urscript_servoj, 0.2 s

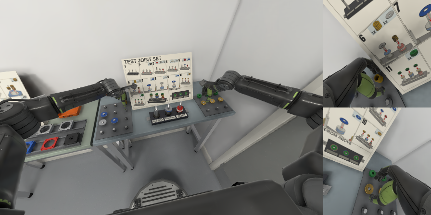R joints 82 67 -90 99 56 -58 53, 543 -374 870, 0 -1 -100, 98 -18 0, 46, tips 15 16 124, 23 77 125, 6 78 125, -10 40 66, -21 39 60. L joints 85 29 -99 79 53 -60 69, 630 135 835, 0 -1 -100, -100 -8 0, 47, tips 15 -16 124, 24 -77 125, 7 -77 125, -9 -40 66, -21 -39 59. Torso joints 364. Base. Head -10 48. Camera 101 -15 1331, 66 -12 -75, -17 -98 0
servoj([1.4287, 1.1762, -1.5677, 1.7341, 0.9823, -1.0139, 0.9211]) # right
rq_move(132) # right
set_thumb([0.015, 0.016, 0.124]) # right
set_index([0.023, 0.077, 0.125]) # right
set_middle([0.006, 0.078, 0.125]) # right
set_ring([-0.010, 0.040, 0.066]) # right
set_little([-0.021, 0.039, 0.060]) # right
servoj([1.4790, 0.5002, -1.7256, 1.3793, 0.9163, -1.0409, 1.2067]) # left
rq_move(131) # left
set_thumb([0.015, -0.016, 0.124]) # left
set_index([0.024, -0.077, 0.125]) # left
set_middle([0.007, -0.077, 0.125]) # left
set_ring([-0.009, -0.040, 0.066]) # left
set_little([-0.021, -0.039, 0.059]) # left
set_torso([0.364])
set_base([0.000, 0.000, 0.0000])
set_head([-0.1743, 0.8391])

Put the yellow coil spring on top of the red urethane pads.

rq_move(131) # right
rq_move(155) # left
set_thumb([0.015, -0.021, 0.124]) # left
set_index([0.024, -0.073, 0.125]) # left
set_middle([0.007, -0.074, 0.125]) # left
set_ring([-0.010, -0.040, 0.066]) # left
set_base([0.000, 0.000, -0.0001])
